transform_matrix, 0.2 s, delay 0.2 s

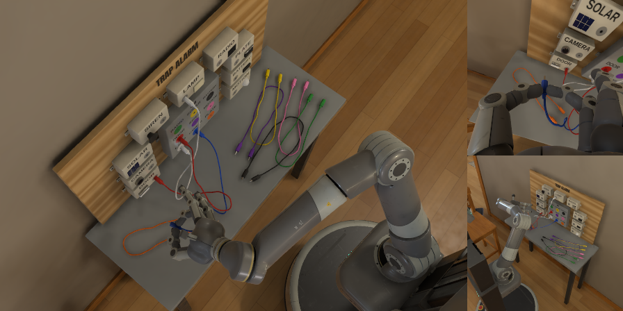R 552 432 201, 79 15 -59, 34 -91 22, 5, tips 0 -16 159, 30 95 176, 0 12 161, -30 99 175. Base. Camera 234 574 1490, 26 -28 -92, -70 -71 3
matrix: 0.505 0.344 0.792 0.552 0.380 -0.912 0.154 0.432 0.776 0.223 -0.591 0.201; gripper: 0.005; thumb: 0.000 -0.016 0.159; index: 0.030 0.095 0.176; middle: 0.000 0.012 0.161; ring: -0.030 0.099 0.175
base: 0.000 0.000 0.000

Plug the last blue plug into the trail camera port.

matrix: 0.541 0.119 0.833 0.648 0.329 -0.941 -0.080 0.385 0.774 0.317 -0.548 0.190; gripper: 0.000; thumb: 0.000 0.002 0.147; index: 0.030 0.096 0.176; middle: 0.000 -0.017 0.139
